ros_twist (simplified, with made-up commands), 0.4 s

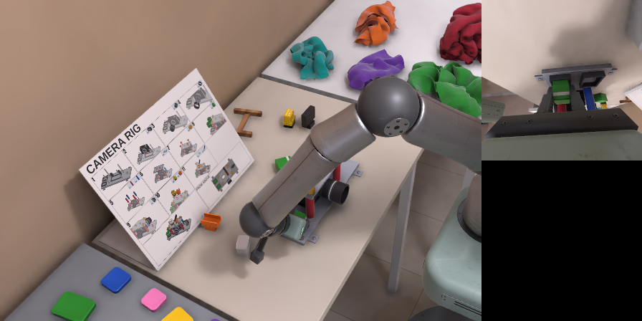R 439 197 40, 0 -67 -74, 100 1 0, 29. Base. Camera -24 941 1063, 47 -57 -68, -83 -55 -10

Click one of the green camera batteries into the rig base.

twist: {linear: {x: 0.000, y: 0.000, z: -0.009}, angular: {x: 0.00, y: 0.00, z: 0.00}}
gripper: {position: 0.039}
cmd_vel: {linear: {x: 0.000, y: 0.000}, angular: {z: 0.000}}
